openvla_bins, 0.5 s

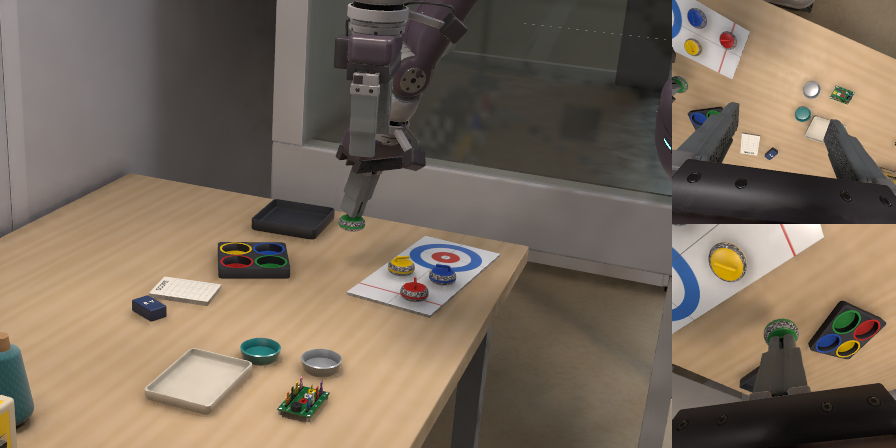R 26 -27 1513, -30 83 47, -73 12 -68, 3. L 41 -107 1221, -5 93 35, -20 34 -92, 94. Camera 1366, 5 -93 -35

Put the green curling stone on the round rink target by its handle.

215 127 154 131 100 116 0 128 128 128 128 128 128 255
